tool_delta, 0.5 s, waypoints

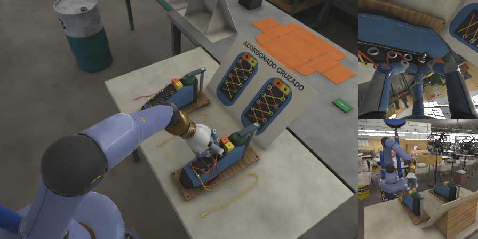R 131 711 414, 67 74 -2, 72 -64 27, 0, tips 0 -10 133, 9 5 132, -3 2 133. Base. Camera 856, 0 79 61, 100 0 0

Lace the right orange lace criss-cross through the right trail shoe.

R506500498t500504498i497499498m504497497 B500500500
